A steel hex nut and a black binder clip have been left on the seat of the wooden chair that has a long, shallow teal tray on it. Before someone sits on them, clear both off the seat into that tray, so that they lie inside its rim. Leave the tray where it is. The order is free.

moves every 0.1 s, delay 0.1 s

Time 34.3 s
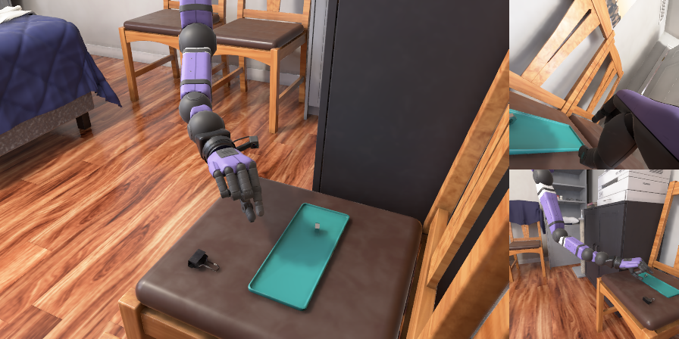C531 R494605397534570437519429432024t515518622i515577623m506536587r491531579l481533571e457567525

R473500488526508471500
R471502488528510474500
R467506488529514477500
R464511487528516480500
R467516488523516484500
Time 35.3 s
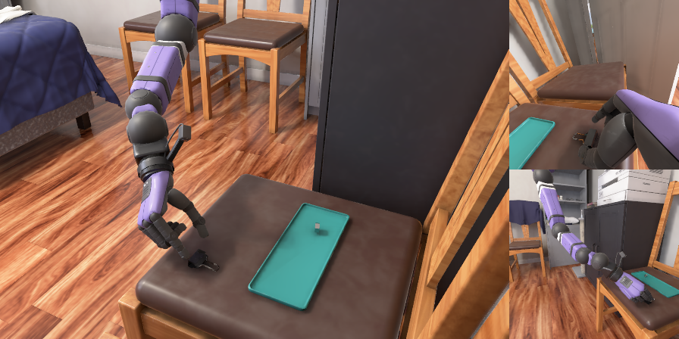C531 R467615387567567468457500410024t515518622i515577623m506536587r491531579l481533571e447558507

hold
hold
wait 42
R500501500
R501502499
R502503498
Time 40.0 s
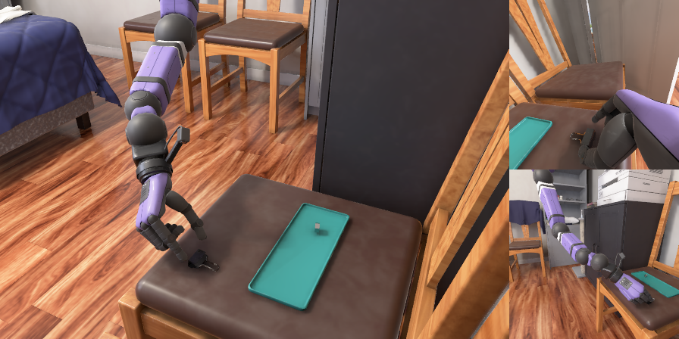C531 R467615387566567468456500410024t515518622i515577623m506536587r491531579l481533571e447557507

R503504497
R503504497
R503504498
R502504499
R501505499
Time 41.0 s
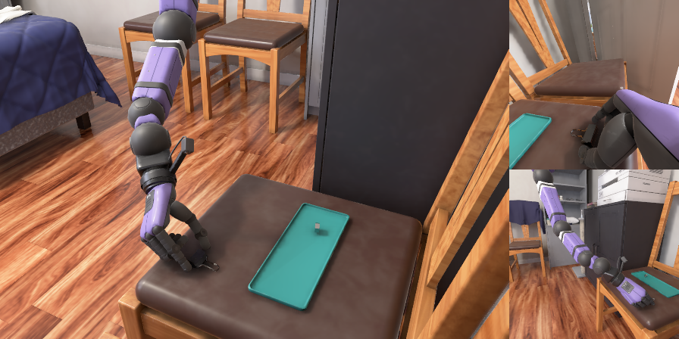C531 R469620385566567468456500410024t515518622i515577623m506536587r491531579l481533571e448554502

R500504500
R500500500
hold
hold
hold
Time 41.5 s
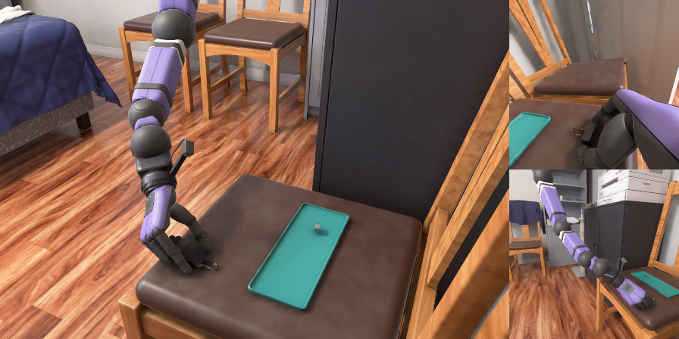C531 R469621385566567468457500410024t515518622i515577623m506536587r491531579l481533571e448554502

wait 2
R500499500
Rt500504500i500489500
Rt500505500i500487499
Rt500505500
Rt500504500i501494499
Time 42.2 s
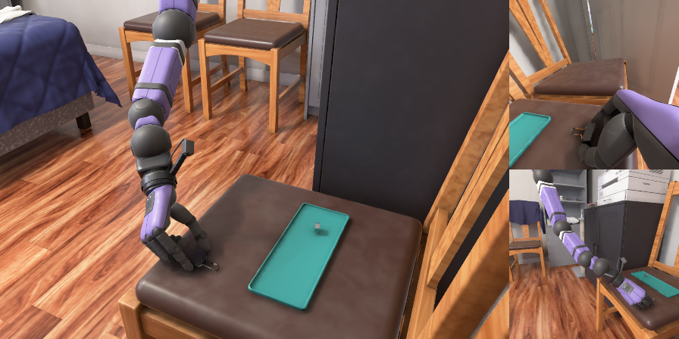C531 R469621385566567468456500410017t515520622i515569623m506536587r491531579l481533571e448554502

Rt500502499i500499500r500500499
Rt501508498i501493499m500499498r500499497l501499498
Rt501514496i502487497m500498496r500499496l502499496
Rt501514496i502485496m500498496r500499496
Rt501516496i502484496m500498496r500499496l502500496
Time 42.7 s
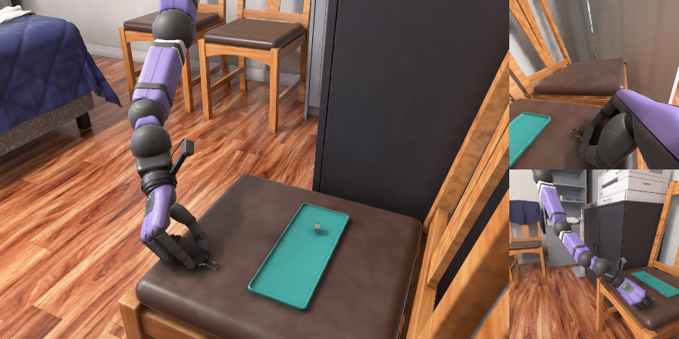C531 R469621385566567468456500410013t515523622i515565623m506535585r491531577l482532569e448554502

Rm500498496r500499496l502499496
Rm500498496r500499496
Rm500499496r500499496l501499496
Rm500499496r500499496l500499496
R500499500m500499496r500499496
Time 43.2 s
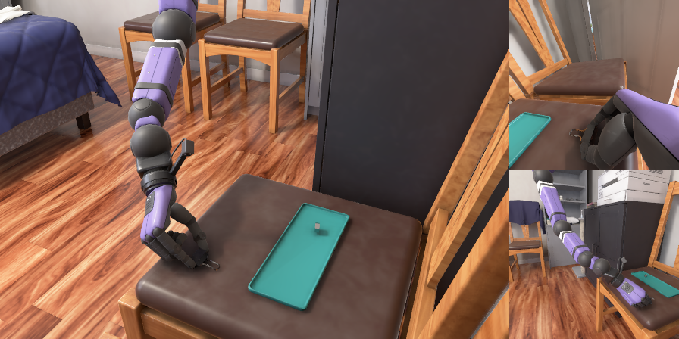C531 R469621385566567468456500410011t515523622i515565622m507533579r491529572l484530562e448554502

R501495500m500499496r500499496l500500497
R503490500m500499496r500499496
R507484500
R514479501m500500497r500500496l500501499
R528480502
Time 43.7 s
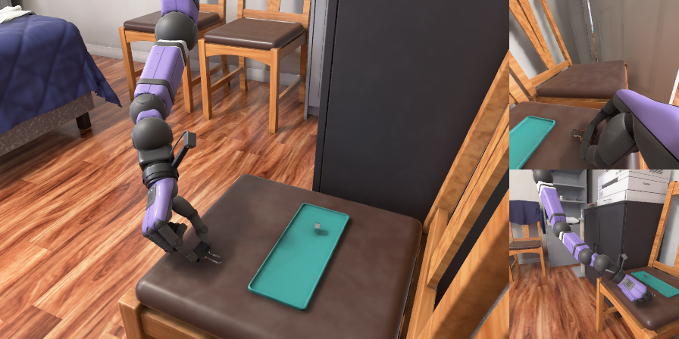C531 R471614385566568468456500410010t515523622i515565622m507532573r492528567l483530557e449557506

R542485504
R550492505m500501498r500501497
R551497505
R550502505
R549504504
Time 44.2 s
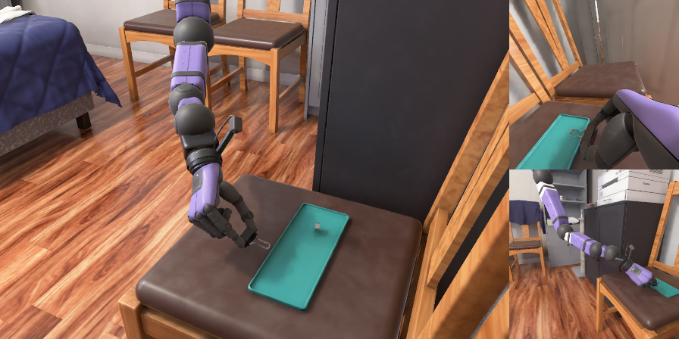C531 R493610388566567468457500410011t515523622i515565622m507533571r492529564l483531556e458560510

R540510503
R530515503
R518518503
R510516501
R504511500
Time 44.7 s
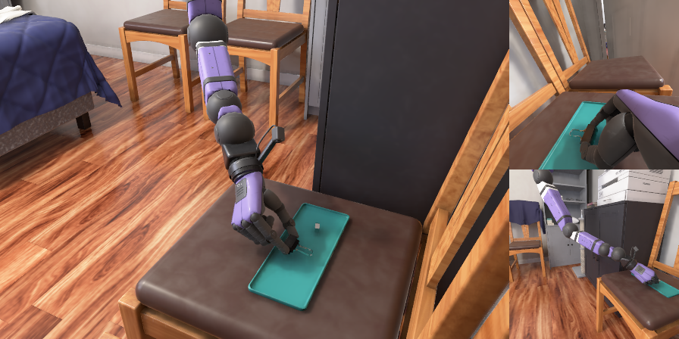C531 R510617389567567468457500410011t515523622i515565622m507533571r492529564l483531556e467558508

R501507500
hold
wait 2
Rt501508499i501492499r500500499
R499500500t500499500i500499500r500500501l500500501
Rt500498500i500501500r499500500l500500499
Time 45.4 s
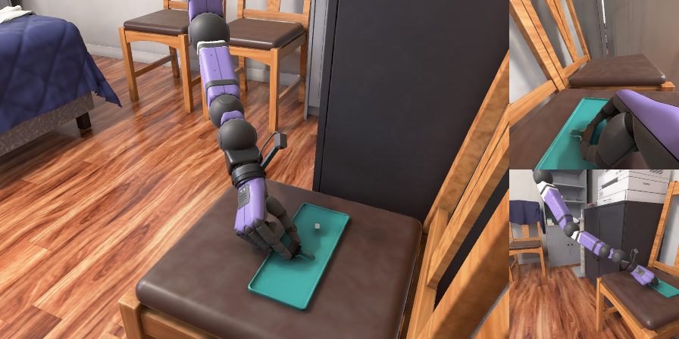C531 R510619389567567468456500410011t515523622i515565623m507533571r492529564l483531556e467557507

Rt500497500i500503500r500500499l500500499
Rt500497500i500504500r500500499l501500500
R500498500t500503500i500498500l500500501
R499494501t500495500i500508500m500500504r500500503l500499504
R499490501t501488500i500516500m500501505l500499507
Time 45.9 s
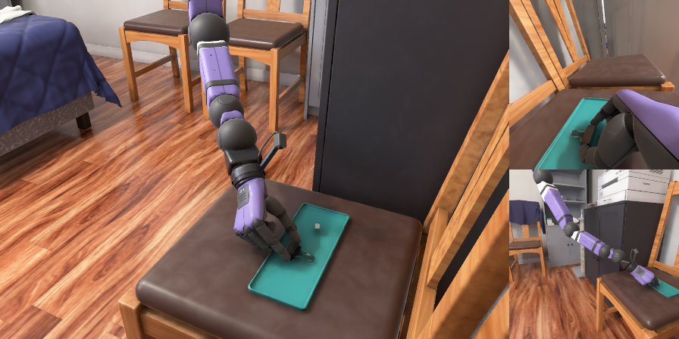C531 R510619389567567468456500410016t515519622i515568623m507533571r492529564l483531556e467557507

R498483502t500489500i500518500m500502511r500501509l500500506
R497477504m500501506l500502510
R496470510m500501504
R494465517t500499500m499502507r499502505l500502507
R493464523r499501503l500501502
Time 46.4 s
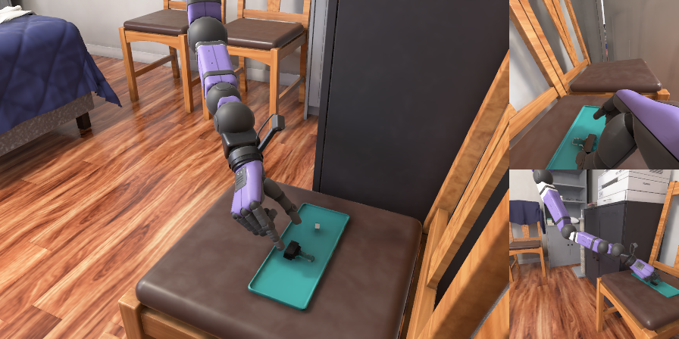C531 R509609391566567468456500410035t515510622i515585623m507534580r492530574l482531566e465561513

R493467526m500501503l500501502
R494472524m500501502r500501501l500500502
R495477520
R496483514
R498489510
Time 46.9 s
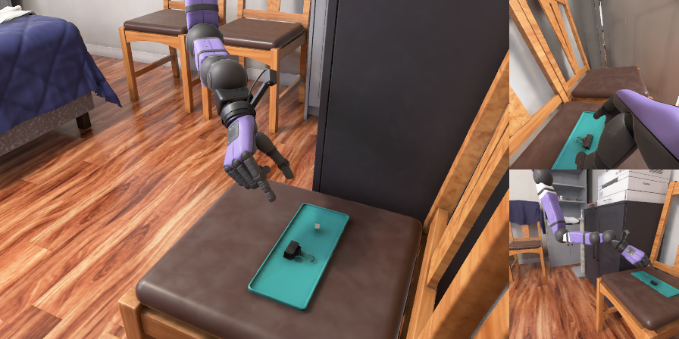C531 R505593403566567468456500410037t515509622i515586623m506536586r491531578l482532570e462567527

R499494505
hold
hold
hold
hold
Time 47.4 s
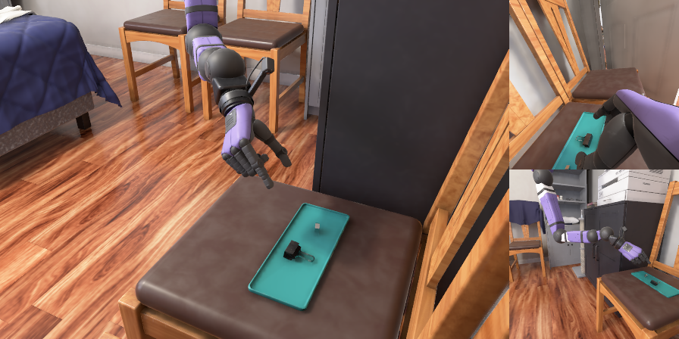C531 R504590406567567468456500410037t515509622i515586623m506536586r491532578l482532571e461568529

hold
hold
hold
hold
hold
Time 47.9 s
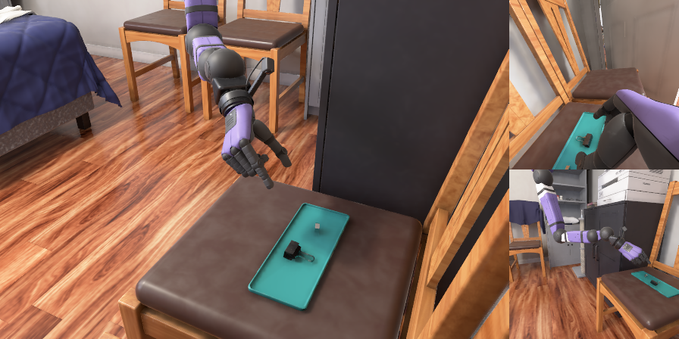C531 R504590406567567468456500410037t515509622i515586623m506536586r491532578l482532571e461568529

done
